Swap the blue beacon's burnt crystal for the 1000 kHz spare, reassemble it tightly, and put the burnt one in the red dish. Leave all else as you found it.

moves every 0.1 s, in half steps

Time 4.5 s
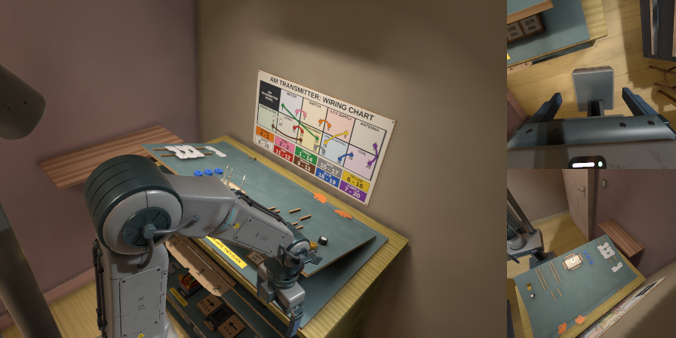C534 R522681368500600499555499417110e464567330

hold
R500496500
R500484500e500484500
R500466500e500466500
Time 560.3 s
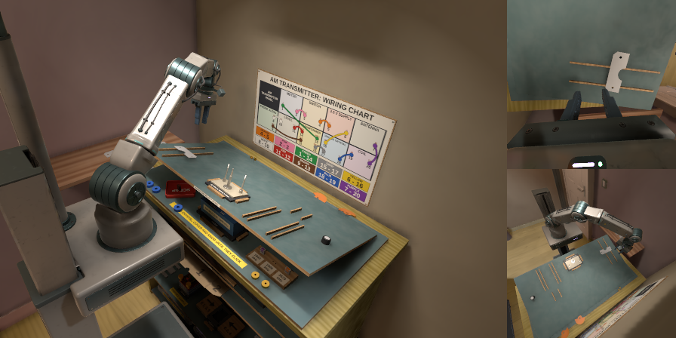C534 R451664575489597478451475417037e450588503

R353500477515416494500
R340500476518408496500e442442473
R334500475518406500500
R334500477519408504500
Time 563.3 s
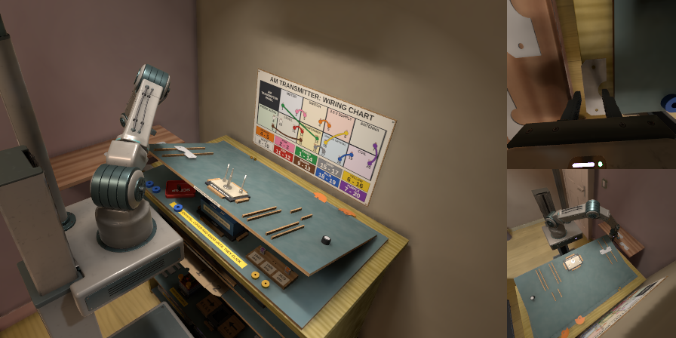C534 R384718567500600500569500428037e423598516

R504516501500502500500
R502512501
hold
hold
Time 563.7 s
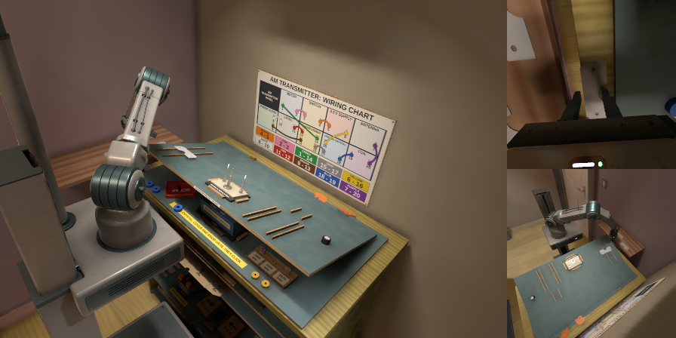C534 R384721567500600500569500427037e423600516

hold
R500502500
R500504500
R500506500
R500506498
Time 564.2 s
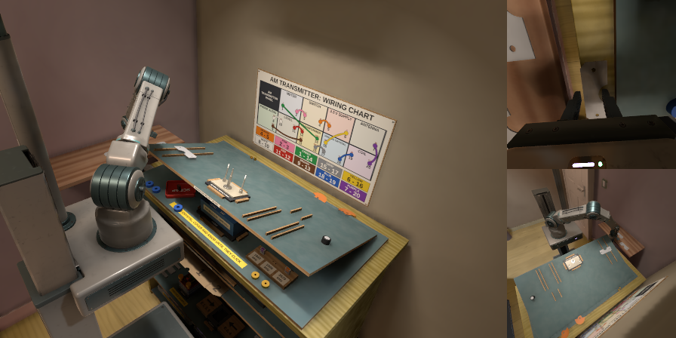C534 R384721567500600500569500427037e422600517

R500506498
R500500500
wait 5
R500500498
hold
hold
hold
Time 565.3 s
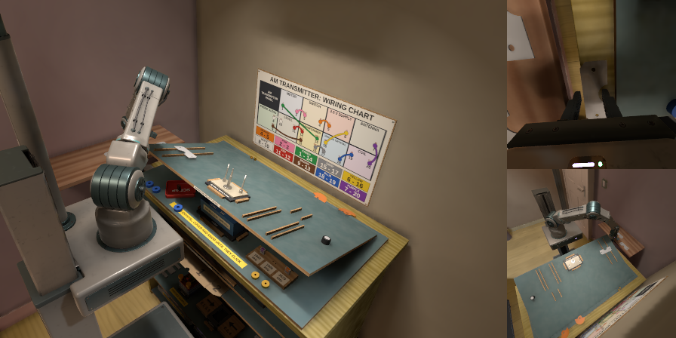C534 R384722567500600500569500427037e422601517

R500500500500500500487
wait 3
R500498500500500500494
hold
hold
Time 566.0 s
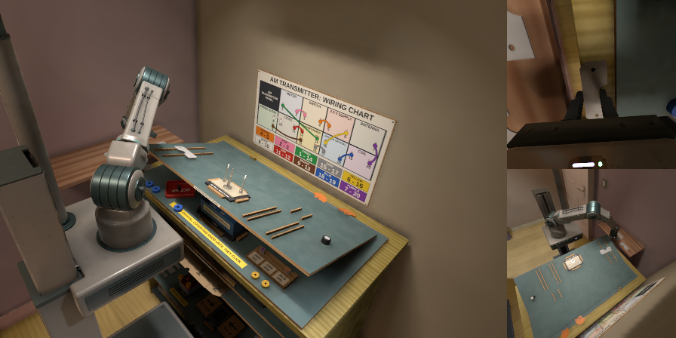C534 R384721567500600500569500427029e422601517

R500492500
R500482500
R501466498
R501450498
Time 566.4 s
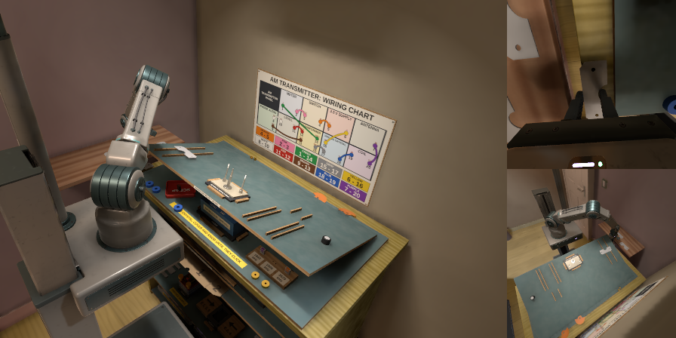C534 R384718567500600500569500427029e422598516

R500422498
R498396500
R500366498e518428455
R501348498e521426448
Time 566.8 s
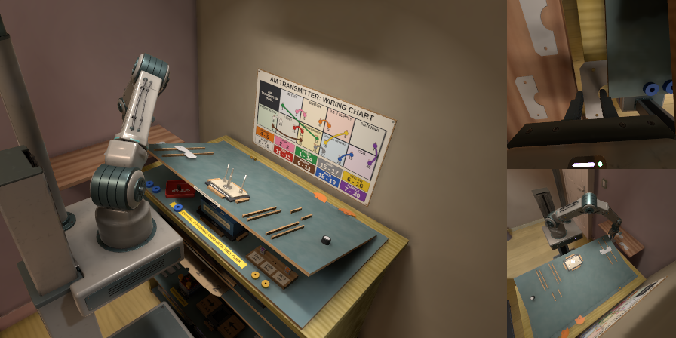C534 R384698567500600500569500427029e425586509

R501344498e514430447
R498356499e507442451
R498388499
R502424500498502500500
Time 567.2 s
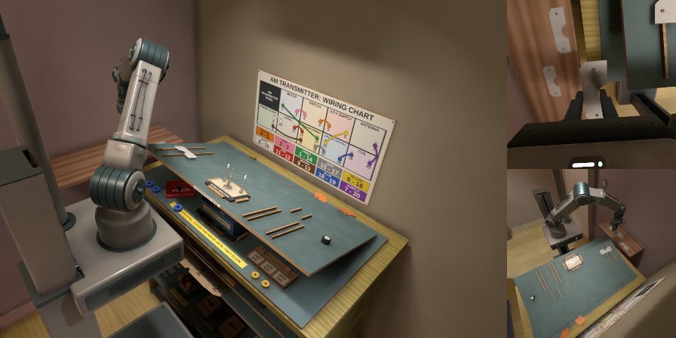C534 R384669567500600500569500427029e427574498

R521466501498514499500
R544496502495528497500
R580516500490550494500
R611524499486572493500
